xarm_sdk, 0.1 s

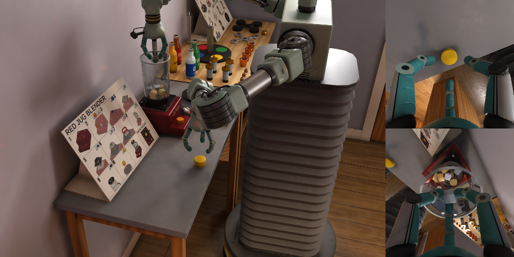R 594 25 318, 0 0 -100, 34 -94 0, 25, tips 0 -22 147, 18 8 146, -18 9 146. L 349 273 90, 0 0 -100, 0 -100 0, 64, tips 0 40 146, 35 -20 147, -34 -20 146. Base. Camera 57 1598 1084, 20 -81 -56, -97 -23 0
right.set_servo_cartesian([594.1, 25.0, 317.9, -179.8, 0.2, 19.7])
right.set_gripper_position(151)
right.move_thumb(0.0, -22.4, 146.7)
right.move_index(18.0, 8.2, 145.6)
right.move_middle(-17.5, 8.7, 145.9)
left.set_servo_cartesian([348.6, 272.6, 89.9, -180.0, 0.2, 0.2])
left.set_gripper_position(382)
left.move_thumb(0.0, 40.0, 146.0)
left.move_index(34.8, -20.5, 146.9)
left.move_middle(-34.2, -19.6, 146.1)
base.move(0.0, 0.0, 0.0)

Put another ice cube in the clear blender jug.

right.set_servo_cartesian([594.1, 25.3, 314.8, -179.8, -0.1, 19.7])
right.set_gripper_position(175)
right.move_thumb(0.0, -24.9, 146.6)
right.move_index(20.6, 9.3, 145.6)
right.move_middle(-20.1, 9.7, 145.9)
left.set_servo_cartesian([348.5, 273.0, 89.9, -180.0, 0.2, 0.3])
left.set_gripper_position(381)
left.move_thumb(0.0, 39.5, 145.8)
left.move_index(34.2, -20.4, 146.1)
left.move_middle(-34.5, -19.7, 146.2)
base.move(0.1, 0.0, 0.0)
